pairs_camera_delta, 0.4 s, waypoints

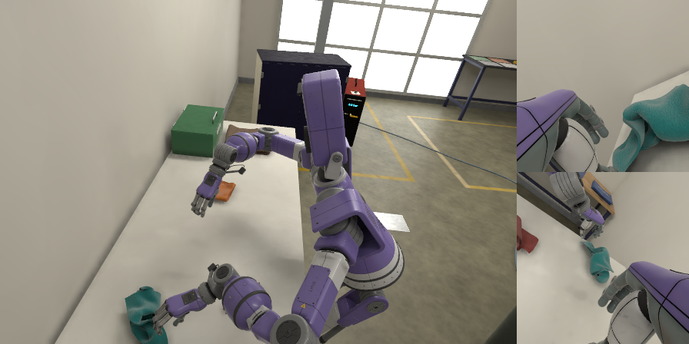R -198 139 1224, -26 81 53, -37 42 -83, 50, tips 15 14 124, 21 79 125, 4 79 125, -12 80 122. L -268 446 957, -47 83 30, 76 21 61, 40, tips 15 -20 124, 21 -74 125, 4 -74 126, -13 -75 121. Base. Camera 991, 9 -83 -54

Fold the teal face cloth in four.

R: position x=+0 y=+0 z=+0 grip=+1 thumb thumb_x=+0 thumb_y=+0 thumb_z=+0 index index_x=+0 index_y=+0 index_z=+0 middle middle_x=+0 middle_y=+0 middle_z=+0 ring ring_x=+0 ring_y=+0 ring_z=+0 | L: position x=-17 y=+41 z=+15 rotation rx=-2.8 ry=-10.4 rz=-0.1 grip=+1 thumb thumb_x=+0 thumb_y=+0 thumb_z=+0 | base forward=+0 left=+0 turn_left=+0.0
